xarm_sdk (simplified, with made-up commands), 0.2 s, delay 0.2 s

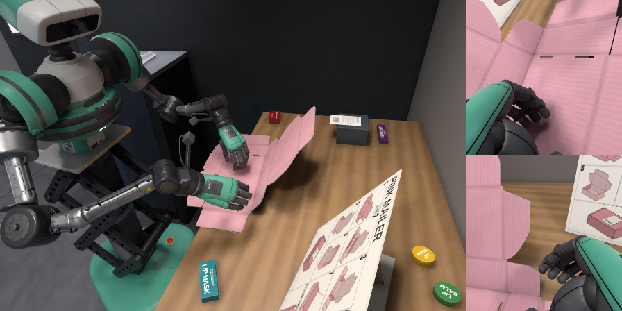R 577 -89 116, -1 67 -75, 100 -2 -3, 47, tips 15 16 124, 21 78 126, 4 78 125, -12 79 121, -27 81 109. L 480 137 31, -6 5 -100, -78 62 7, 46, tips 15 -17 124, 21 -77 125, 4 -80 125, -13 -79 121, -27 -81 109. Base. Camera 822 -647 649, -32 76 -57, 94 33 -9
right.set_servo_cartesian([577.3, -89.0, 116.1, -177.6, -41.7, 87.0])
right.set_gripper_position(413)
right.move_thumb(14.8, 16.2, 124.2)
right.move_index(20.6, 77.8, 125.9)
right.move_middle(3.9, 77.9, 125.1)
right.move_ring(-12.4, 78.6, 121.4)
right.move_little(-27.2, 80.6, 109.2)
left.set_servo_cartesian([479.9, 136.8, 30.8, 175.7, 0.2, -128.5])
left.set_gripper_position(410)
left.move_thumb(14.7, -17.0, 124.2)
left.move_index(20.9, -77.2, 125.1)
left.move_middle(4.1, -79.5, 124.9)
left.move_ring(-12.6, -78.8, 121.5)
left.move_little(-27.3, -80.7, 108.9)
base.move(0.0, 0.0, 0.0)

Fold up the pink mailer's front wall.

right.set_servo_cartesian([479.5, -81.9, 111.5, -200.0, -26.6, 108.5])
right.set_gripper_position(414)
right.move_thumb(15.0, 16.2, 124.0)
right.move_index(20.6, 77.9, 125.9)
right.move_middle(3.9, 78.0, 125.1)
right.move_little(-27.2, 80.8, 109.2)
left.set_servo_cartesian([507.9, 168.9, 31.1, 175.3, 0.1, -153.5])
left.set_gripper_position(417)
left.move_thumb(14.7, -15.5, 124.3)
left.move_index(20.8, -77.9, 125.2)
left.move_middle(4.1, -77.9, 124.9)
left.move_ring(-12.6, -78.7, 121.4)
left.move_little(-27.9, -79.9, 109.0)
base.move(0.1, 0.0, 0.0)
